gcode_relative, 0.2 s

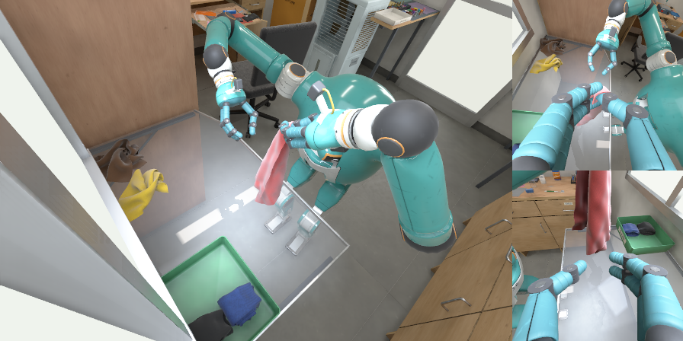R 423 -135 1080, 20 82 -53, 98 -20 7, 32, tips 0 -25 145, 12 25 146, -12 24 147. L 466 31 1238, -15 -75 -64, -98 5 18, 0, tips 0 4 145, 12 -1 147, -12 0 146. Base. Camera 814 227 1574, -50 -38 -78, -71 69 12

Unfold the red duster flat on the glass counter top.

T1 G91 G1 X0.0 Y3.3 Z1.8 A0.0 B0.0 C0.0 S31.8
T2 G91 G1 X-0.4 Y-1.5 Z0.3 A-0.6 B-4.7 C-4.5 S0.0
